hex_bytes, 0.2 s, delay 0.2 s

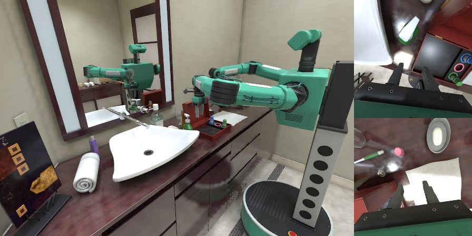R 272 395 1405, -5 100 8, 76 -1 65, 46. L 128 395 1046, 1 100 -1, 56 0 83, 46. Base. Camera 569, -1 37 93, 100 4 0

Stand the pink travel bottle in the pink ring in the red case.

97179F9F982D7946A293F800800800800800800956800800800
